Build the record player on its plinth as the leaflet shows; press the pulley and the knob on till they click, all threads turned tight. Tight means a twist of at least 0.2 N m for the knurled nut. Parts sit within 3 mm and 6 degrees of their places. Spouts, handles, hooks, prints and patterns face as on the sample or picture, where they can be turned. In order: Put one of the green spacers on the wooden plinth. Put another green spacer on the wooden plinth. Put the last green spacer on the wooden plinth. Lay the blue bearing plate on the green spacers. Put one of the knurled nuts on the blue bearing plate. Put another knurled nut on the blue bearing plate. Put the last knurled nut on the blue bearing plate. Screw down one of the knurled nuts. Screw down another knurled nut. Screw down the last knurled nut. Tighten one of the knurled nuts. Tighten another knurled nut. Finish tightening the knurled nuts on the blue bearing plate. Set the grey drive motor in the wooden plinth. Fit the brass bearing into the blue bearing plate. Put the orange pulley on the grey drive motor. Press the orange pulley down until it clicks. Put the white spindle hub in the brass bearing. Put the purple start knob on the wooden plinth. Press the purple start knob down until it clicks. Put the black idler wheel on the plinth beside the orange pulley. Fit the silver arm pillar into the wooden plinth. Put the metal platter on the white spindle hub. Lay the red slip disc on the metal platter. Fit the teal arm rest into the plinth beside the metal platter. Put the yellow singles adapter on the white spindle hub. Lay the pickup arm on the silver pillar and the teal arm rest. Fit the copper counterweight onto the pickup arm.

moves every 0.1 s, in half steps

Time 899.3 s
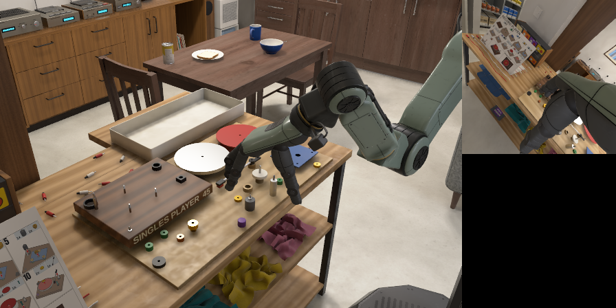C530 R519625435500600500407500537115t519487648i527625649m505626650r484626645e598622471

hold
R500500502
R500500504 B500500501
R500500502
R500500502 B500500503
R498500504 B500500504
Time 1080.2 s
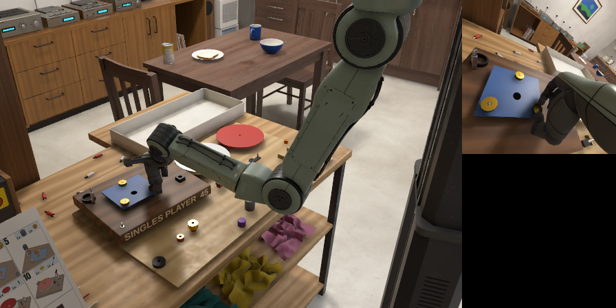C530 R443692529499600500471500596007t520537628i524573630m508553582r486550573e534646466

R498506498500552498500
R498506498500548498500
R500506498500530498500t505509496i501490496m500500499r500500499
hold
Rt505511495i501489495m500500498r500501498
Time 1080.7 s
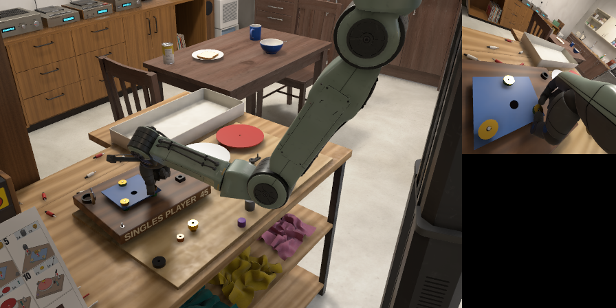C530 R443692529499600500502500600008t521536628i524574630m508553581r486550572e526643467

hold
Rt504509496i501491496
R502504498t502503499i501497499m500500501r500499501
R502502498t500499500i501500500
R502500498i500501500
Rt500498500
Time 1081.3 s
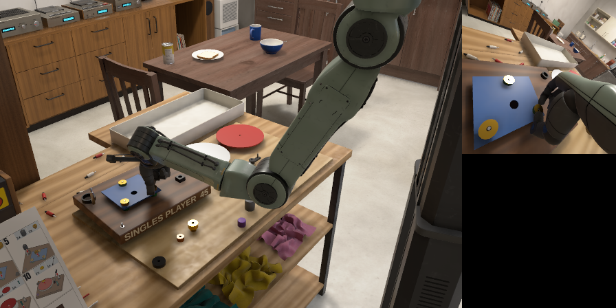C530 R443692529500600500503500600009t521536628i524574630m508553581r486550572e526643467

R500500500t500498500i500502500
Rt500497500i500504500
Rt500497500i500505500
Ri499504500m500499504r500499504
Rt501499500m500499506r500499506
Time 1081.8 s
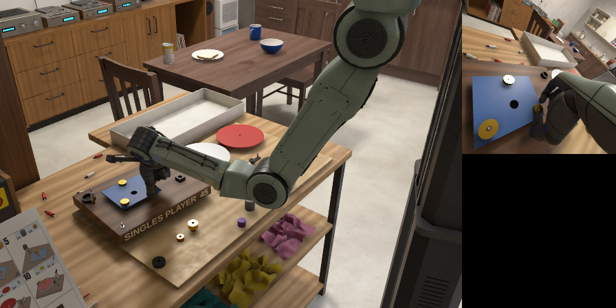C530 R443692529500600500503500600015t521532628i524580630m508552583r486549574e526643467

Rm499500507r500499506
Rr500500504
R500496500m500500503
R498482498500492500500
R494470494500480500500m500500501
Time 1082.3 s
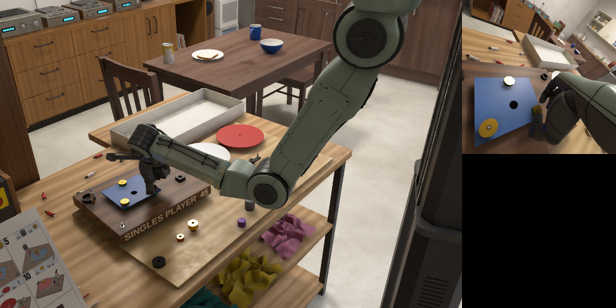C530 R443690528500600500498500600015t522532628i523581630m508552589r486548579e527643467

R489478489500466500500
R485494485500452500500
R485502485500446500500
R483502485500446500500
R483500485500446502500r500500501
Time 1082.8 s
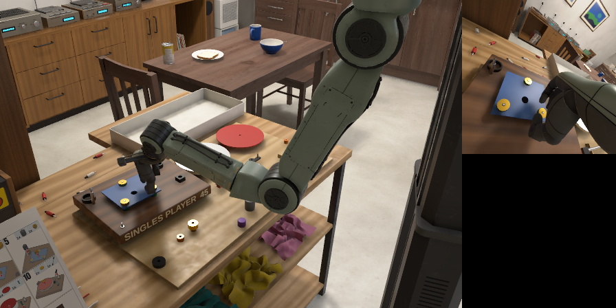C530 R438688524501600500453500588016t522532628i523581630m508552590r486548579e533646466

R483500485498446502500
R483502483498446500500
R483500485500446502500
R483500485500446502500
R485500485500446500500
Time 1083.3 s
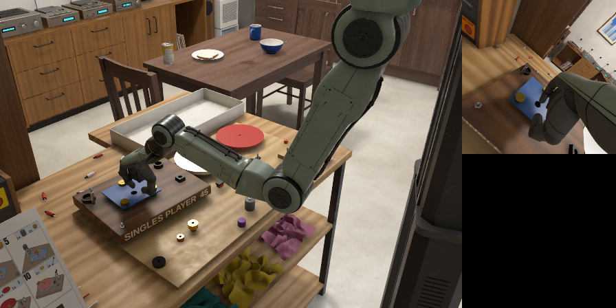C530 R434688520501600500415500553016t522532628i523581630m508552590r486548580e536646467

R483500485498446500500
R483500485498446502500
R483502485498446502500
R483502485500446500500
R483500485500446500500
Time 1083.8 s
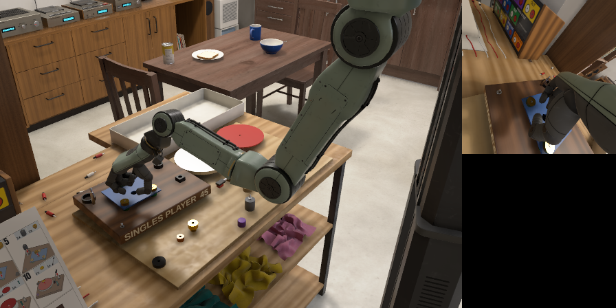C530 R429688515500600501400500503016t522532628i523581630m508552590r486548580e532644473

R483500485498446500500
R485500485498446500500
R485500485498448500500
R487500489500458500500
R491500491500470500500
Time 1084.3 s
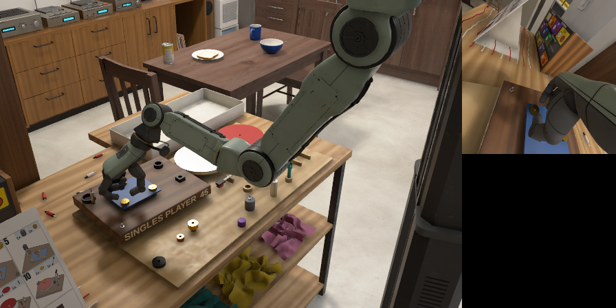C530 R425688512500600501409500458016t522532628i523581630m508552590r486548580e522638481

R496500494498484500500
hold
hold
hold
R500516502t500503500i500497500
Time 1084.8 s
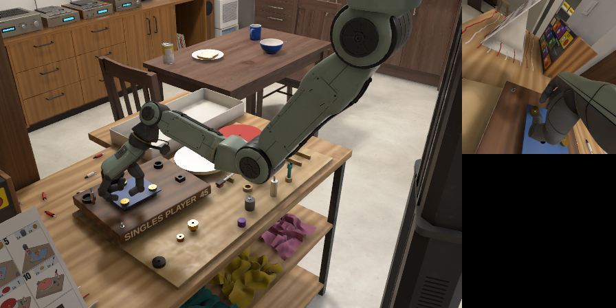C530 R424689511500600500411500454015t522532628i523581630m508552590r486548580e520636482

R500528502t500504500i500495500
R500522500
R500512500t500503500i500495500
R500506500i500500501
Rt500497500i500500501
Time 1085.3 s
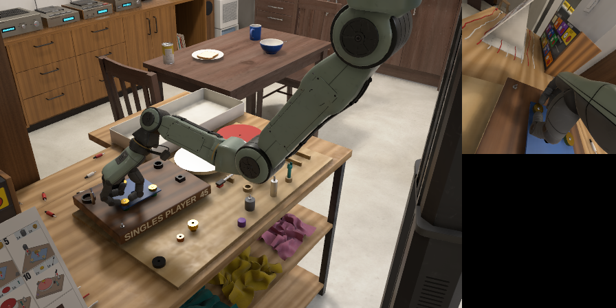C530 R424693511500600499411500454009t522536628i523576631m508552590r486548580e520636482

Rt501504498i501494497m500500498r500500498
R500504500t502511495i503487493m500500496r500500496
Rt502516493i503483491
Rm500500496r500500496
R502502500500504500500t502516493i503483492m500500496r500500497
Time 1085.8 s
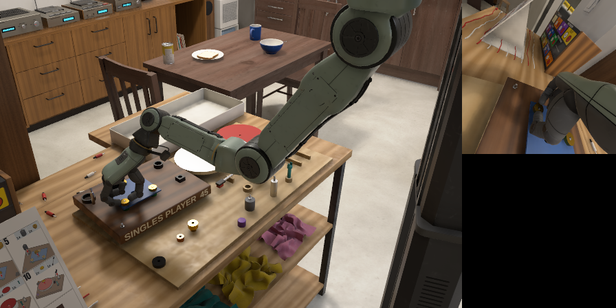C530 R424693511500600500411500454008t522537628i524575630m508552584r486549575e520636482

R502502500500522500500m500500496r500500497
R502502500500540500500t502516493m500500496r500501497
R502502500502548500500
R502502500502550500500m500500496r500501497
R502502500500552500500
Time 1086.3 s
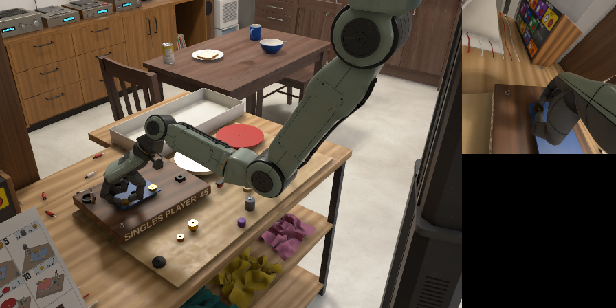C530 R425693511500600500400500492007t519537628i524574630m508553578r486550570e527641476

R502502500500552500500t506516493m500501497r500501497
R502502500500550500500
R502502500500550500500
R502504500500552500500m500501499r500501499
R502504500502552500500
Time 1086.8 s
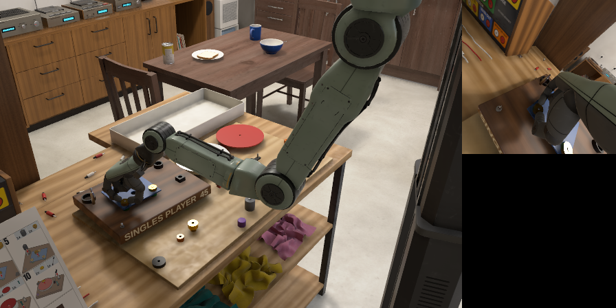C530 R425693512500600499408500538008t518537628i524574630m508554576r486551568e532645469

R502504500502552500500
R502504500500552500500t508516492
R502504500500552500500
R502504500500550498500
R502504500500532498500
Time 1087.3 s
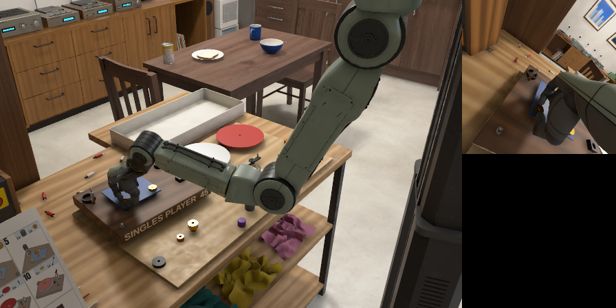C530 R425693511500600500433500574008t517537628i525574630m508554575r486552568e530645464

hold
Rt510517492i502484492
R502504502500504500500
hold
R500504500500506500500
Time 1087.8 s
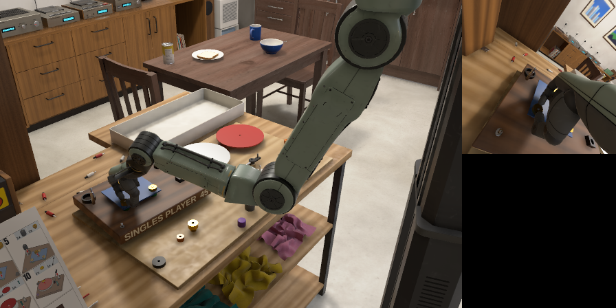C530 R426693512500600500435500576008t519537628i524574630m508554575r486552568e529645464

R498504498500524500500
R498504498500542500500
R498504498500550500500
R498504496500552500500
R494504496500552500500t510517491i503486493
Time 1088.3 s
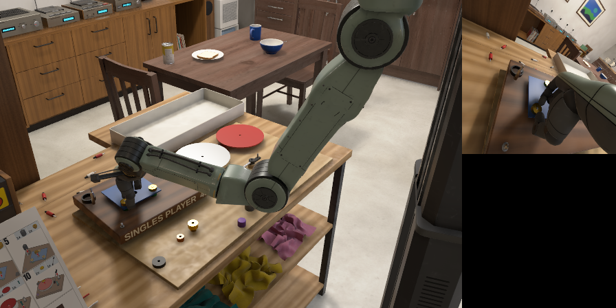C530 R427693512499600500469500595007t518537628i524572630m508554575r486552568e524643463

R492504495500548500500
R490504495500530498500
R488504497500512498500
hold
hold
R488502497t507509496i501493497
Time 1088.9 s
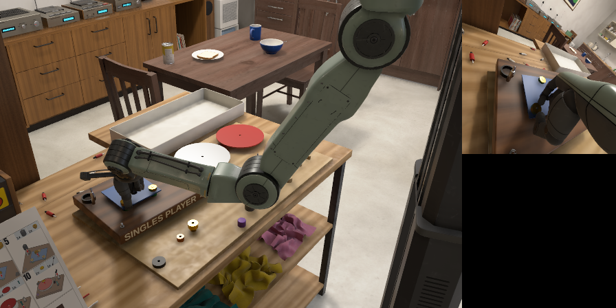C530 R427693511500600500487500599006t517538628i525572630m508554575r486552568e519640463

Rt500499500i500499500
Ri500501500
hold
Rt502499500i500501500
Rt502498500i500501500
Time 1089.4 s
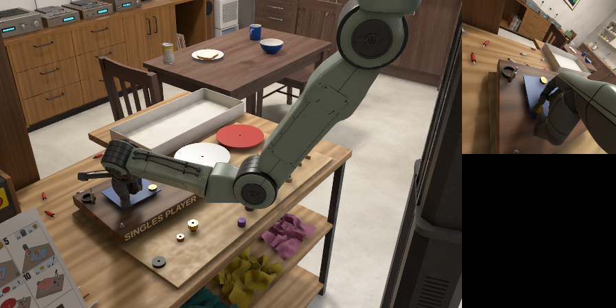C530 R426693511500600500487500599009t515536628i525574630m508554575r486552568e518640463

Rt502494502i500505500m500500501r500500501
Rt504493502i498508500m500499506r500498505
Rt505495500m500499507r500497508
R500498500t504500499i498502500m500500507r500497508
Rm500500507r500499506
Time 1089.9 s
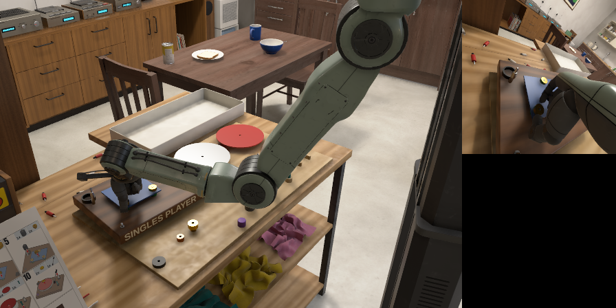C530 R425693511500600500487500599018t521530629i523582630m508553584r486548576e517639463

R502496500t501502500m500499506r500500504
R506482504500490500500m500499504
R511470513500480500500m500500502
R520478524500464500500m500500501r500500501
R530494530500450500500m500500501
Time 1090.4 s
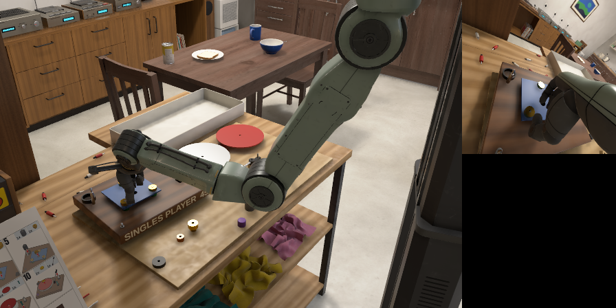C530 R429688515501600500466501594016t522532629i523581630m508553589r486548580e523642463

R532500534500444502500
R532500534500444502500
R530502534500446500500
R530502532500446500500
R530500532500448500500
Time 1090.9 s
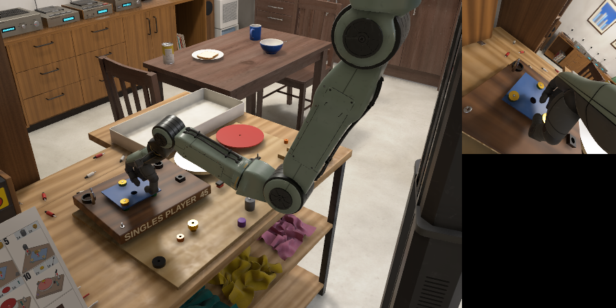C530 R437689524501600500423501564016t522532629i523581630m508552589r486548580e537647467

R530500532500450502500
R526502528500456500500
R519500521500466500500
R509500511500480500500
hold
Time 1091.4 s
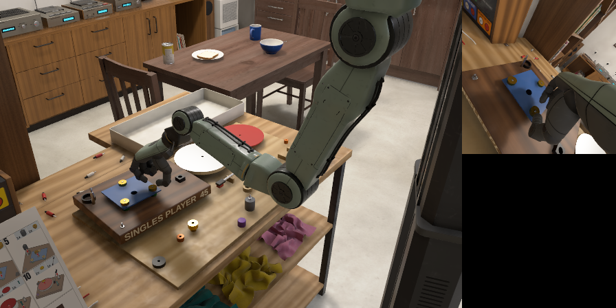C530 R442689529500600500407500537016t522532629i523581630m508552589r486548580e539647472

hold
R500512500t500501500
R500524500t500504500i500496501
R500522500t500505500
R500514498i500495500
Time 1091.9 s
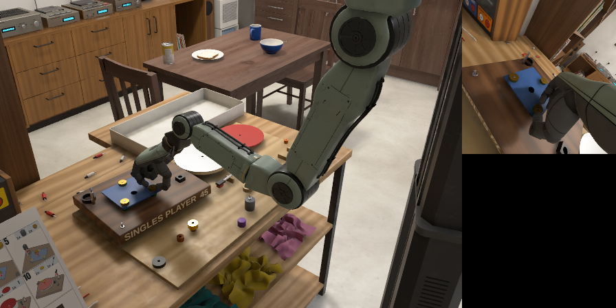C530 R442693529500600500407500537010t522535629i523578631m508552589r486548580e540647471

Ri501494500
R502504500t501497500
R500504500t501500499i501497498
Rt501501499m500500498r500500498
Rt500504499i500496498m500500497r500500497
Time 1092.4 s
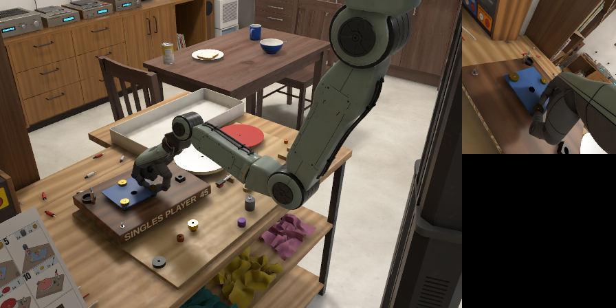C530 R442693529500600500407500537009t522536628i524575630m508553588r486548579e540647471

Rt500503500m500500497
R500502500500502500500m500500498r500501498
R500502500500518500500
R502502498500536500500m500500499
R502502498500544500500
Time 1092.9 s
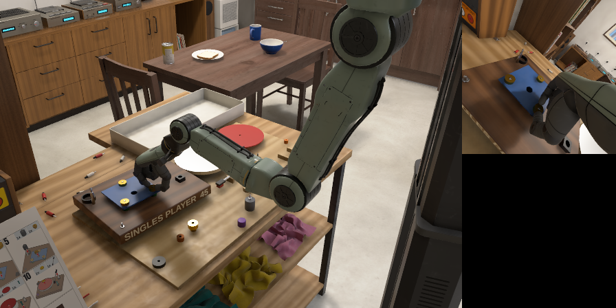C530 R442693529500600499416500554008t522536628i524574630m508553585r486549576e540647469

R502502498502542500500t501502499
R502502498502528500500
hold
Rt501502499i501496499m500500499r500500499
Rt501503499i501495498
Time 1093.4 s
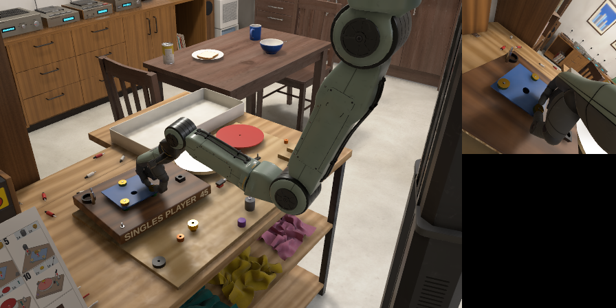C530 R442693529500600500425500567008t522537628i524574630m508553585r486549576e541648467

R502504500500504500500
R502504500500520500500t501504499i501494498m500500499r500500499
R502504500498536498500
R502504498498544498500t502505498i501493497m500500498r500500498
R502504498500544500500
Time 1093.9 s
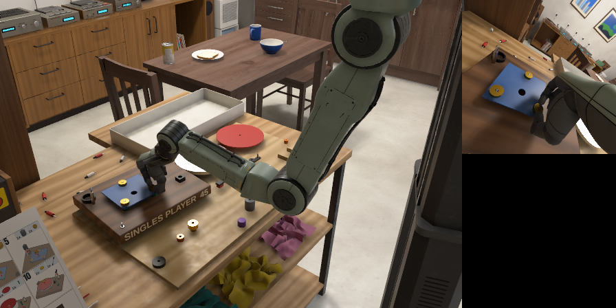C530 R443693529500600499446500584008t520537628i524575630m508553583r486549574e539647467

R500502498502528500500t503507497i501491496
hold
hold
R500504498498518500500t505509497i502490496m500500498r500501499
R500504498498536500500
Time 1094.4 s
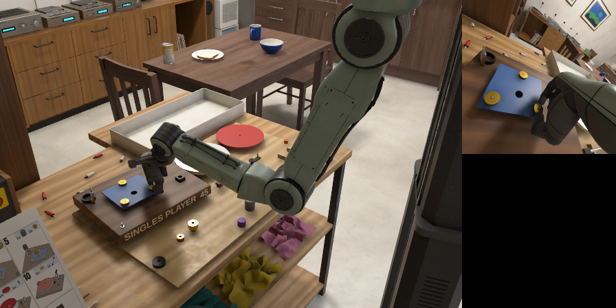C530 R443693529499600499460500592007t519537628i525574630m508553581r486550573e537647466

R500504498500542498500t505510495i501489495r500501498
R498504496500540498500
R496504498500524500500t505511495i501489495m500501499
hold
Rt507512494i502488495m500500498r500500499
R494504498500502500500
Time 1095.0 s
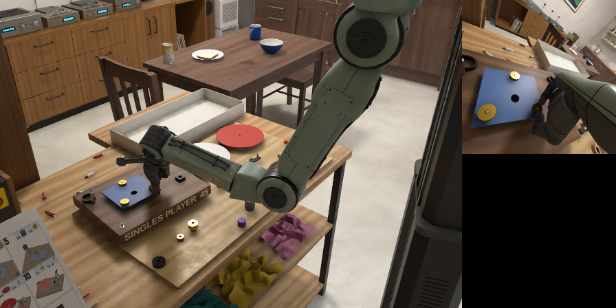C530 R444693529500600500481500598007t519537628i524573630m508553579r486551570e532645466

Rt507513494m500500499r500500499
Rt507514493i502487494m500501499r500500499
R494504498500504500500
R494504498500520500500t508515493i503486494m500500499r500501499
R494504498500538500500
R494504498500546498500t508516492i503485493m500500499r500501499
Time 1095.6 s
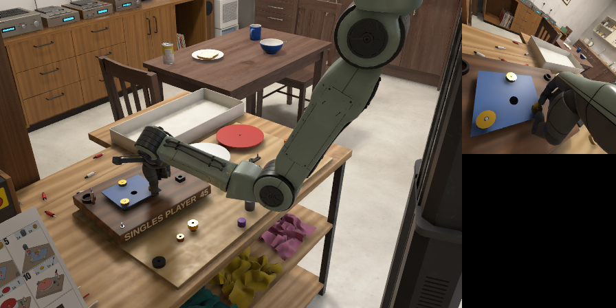C530 R444693529499600500496500600007t519537628i525573630m508554577r486551569e529644467

R494504498500544498500
R494504498500528500500
R494504500500512500500
R494504500
Rt510517491m500500499r500500499
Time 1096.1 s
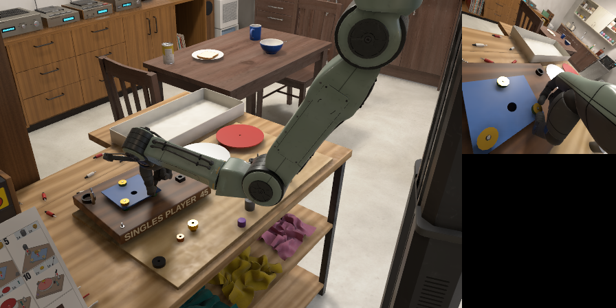C530 R444693529500600500517500599007t518537628i526574630m508554576r486552568e523642468

Rt508513494i501488494
Rt503504498i500496498
R494502500t500499500i500500501m500500501r500500501
Ri500501500
Rt500498500i500501500
Ri500502500
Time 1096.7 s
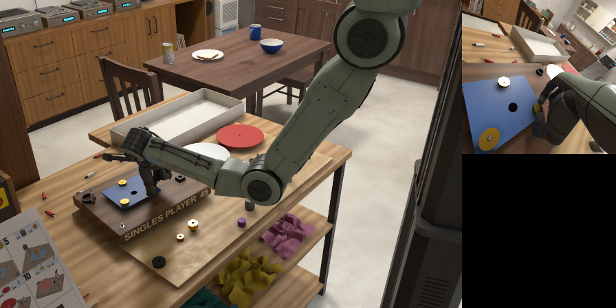C530 R443693529500600500517500599009t517536628i525575630m508554577r486552568e523641468

Rt500496500i500503500
Rt502494501i499507500m500499504r500499503
R498498500500498500500t503496501i498506500m500499507r500497507
R498500500500484500500t504499501i498503500m500500507r500497508
R500502500500470500500m500500507r500499506
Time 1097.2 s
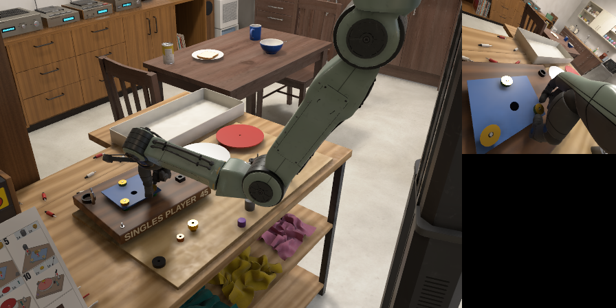C530 R443693529500600500509500600017t521531629i523582630m508553584r486549576e524642467

R502500500500454500500m500500506r500500504
R502498502500440500500t501500500
R500498502500434502500
R500498502500434502500r500500501
R500498502500436502500
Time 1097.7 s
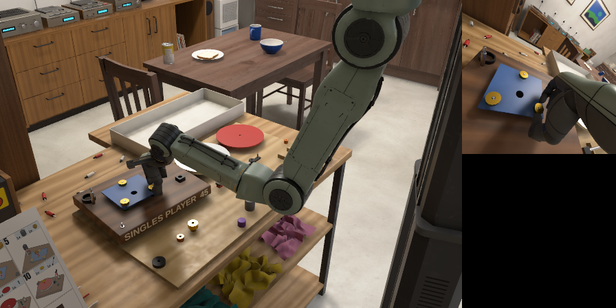C530 R443693529501600500452500588016t522531629i523581630m508553589r486549579e536647466

R500498502500440502500
R500500502500452500500
R500500502500466500500
R500500502500480502500
hold
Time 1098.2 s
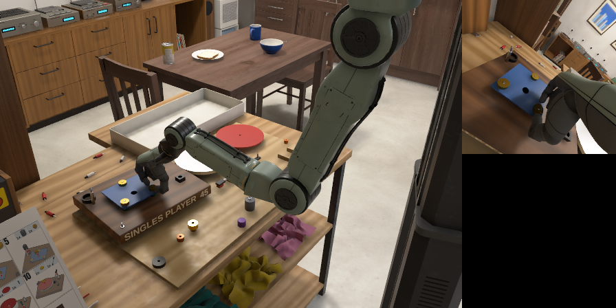C530 R443693529500600500425500566016t522531629i523581630m508553589r486549580e540648467

hold
R500498500t500501500i499499500
Rt500505500i500496500
R500502500i500495500
R500506500i500495500
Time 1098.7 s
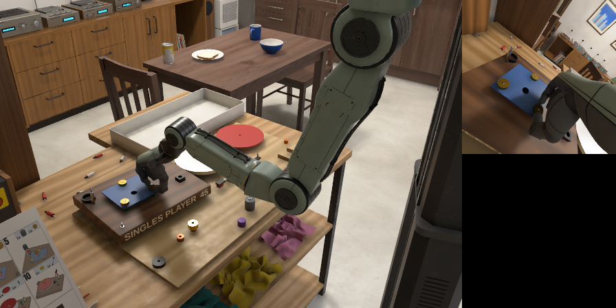C530 R443693529500600500425500567010t522535629i523577630m508553589r486549580e541648467

Rt500502500i500495500
R500502500t500496500i500495500
Rt500498500i500499500
Rt501505498i501494497m500500498r500500498
Rt501513495i502488494m500500496r500500496
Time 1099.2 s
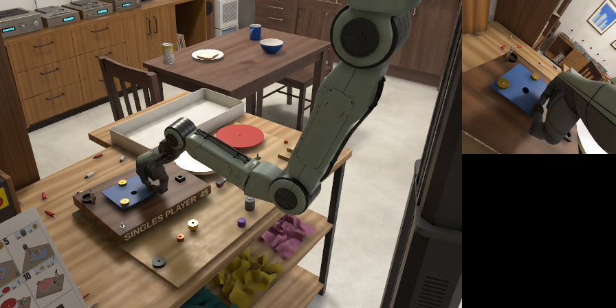C530 R442693529500600500426500567008t522536628i524573630m508553588r486549578e540648467

Rt502517492i503484491
R500500500500502500500m500500496r500500497
R500500500500514500500t502518492i504483491m500500496r500500497
R500500498500526500500m500500496r500500497
R500500498500532500500i502483491m500500496r500501497
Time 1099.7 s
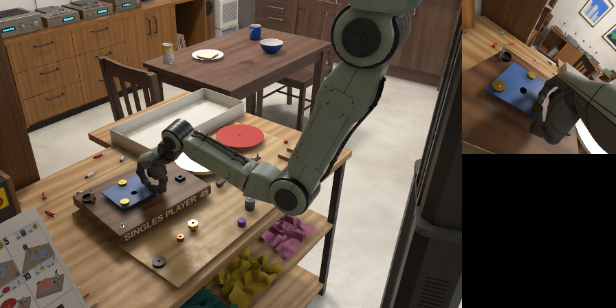C530 R443693530500600500436500577007t522537629i529573630m508553581r486549573e540648467

R498502496500532500500m500500496r500501497
R500502498500532498500
R504502500500532498500t506517492m500501497r500501497
R504502500500520500500
R504502500500508500500
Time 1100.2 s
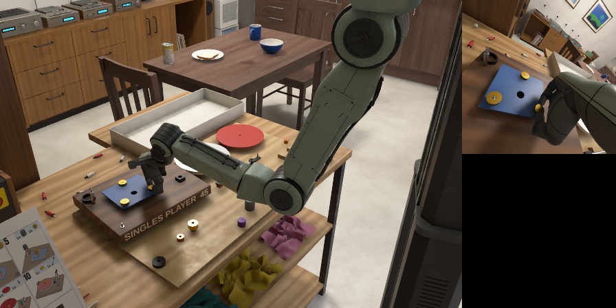C530 R442693529500600500455500589008t518537629i524574631m508554577r486551569e537647466

Rt508517492m500500499r500501498
hold
R504502500500504500500
R504502500500522500500
R504502498500538500500
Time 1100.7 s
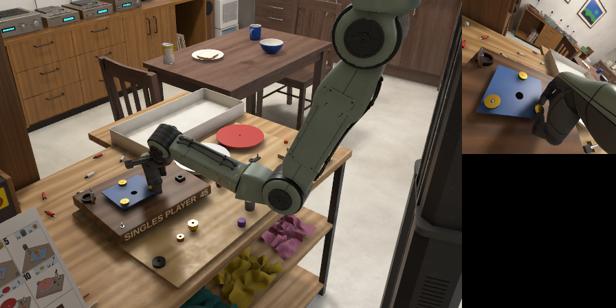C530 R442693529499600500464500593008t518537629i524574631m508554576r486552567e536646466

R504502498500546498500
R504502498498546498500
R504502498500528500500
R504502498500512500500
Rt510518491
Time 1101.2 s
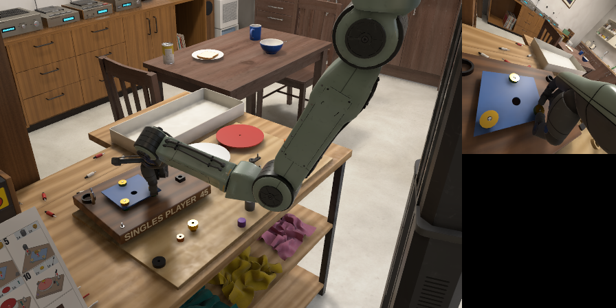C530 R442693529500600500488500599008t517537629i524574631m508554576r486552567e530644467

hold
Rt508514494i503487494
Rt503505498i501495498
Rt500499500i499500500
Rt499499500i499501500
Rt499498500i499501500
R502500500i500502500
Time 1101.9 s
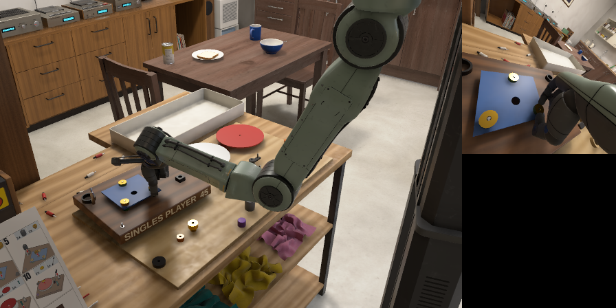C530 R443693529500600500489500599010t517536629i524575631m508554576r486552567e530644466

Rt500496500i500503500
Rt502495500i499507499m500499504r500499504
Rt504497500i499505499m500499507r500499506
Rt504500500m500500507r500499506
Rt503501500m500500507r500499506
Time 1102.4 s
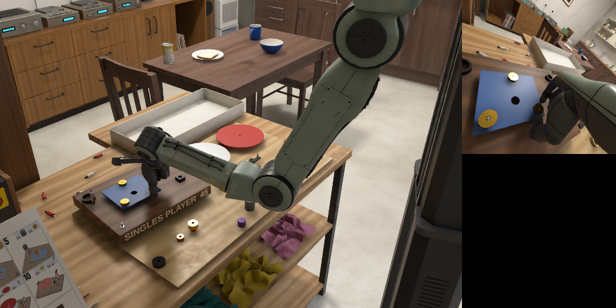C530 R443693529500600500490500599017t520531629i523581630m508553582r486550573e530644466

Rm500500506r500499506
R498496500500498500500t501500500m500499505r500498505
R496478500500492500500m500500503r500499503
R492460501500484500500
R484464505500468500500
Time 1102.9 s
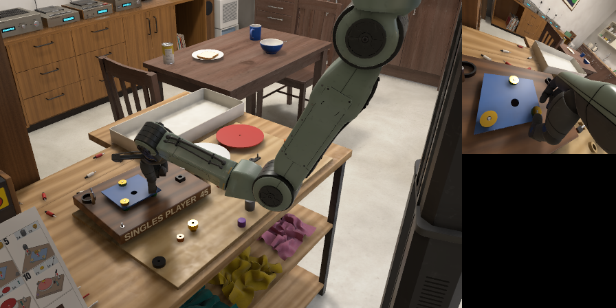C530 R442688529500600500483500599016t522531629i523582630m508553589r486548579e530644467

R475480508500454500500
R471492510500448500500
R469496508500446500500
R471498508500446502500
R471500508500448502500
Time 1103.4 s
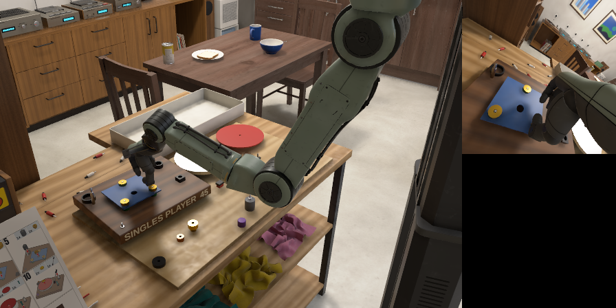C530 R434686531501600500439500579016t522531629i523582630m508553589r486549579e531644470

R471500508500448502500
R469498508500446502500
R471500508500446502500
R471500508498448500500
R471502508498448500500
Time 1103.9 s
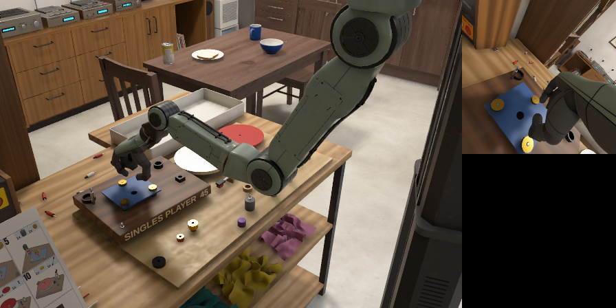C530 R426686533501600500408501539016t522531629i523582630m508553589r486549579e526640478

R469502510500446502500
R471508508500448502500
R473510508498452500500
R477512506498460500500
R486510505500470502500
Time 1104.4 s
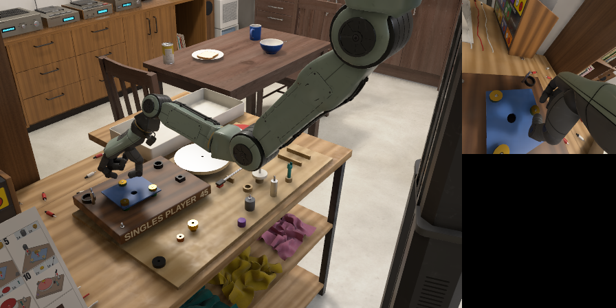C530 R418688535501600500400501493016t522531629i523582630m508553589r486549579e516631490

R494506502500484502500
hold
hold
hold
R500516500t500501500i500499500
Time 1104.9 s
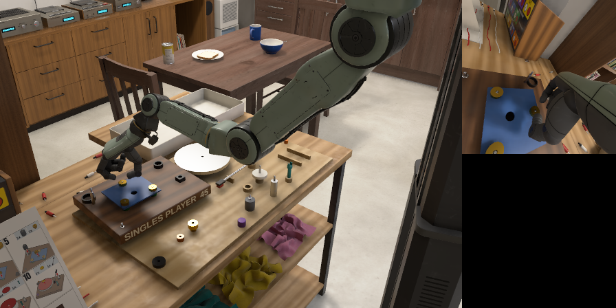C530 R418688535500600500401500486016t522531629i523582630m508553589r486549579e515629492

R498528500t500505500i500495500
R500524500
R500512500i500495500
Rt501500500i500495500
R500502500t500496500
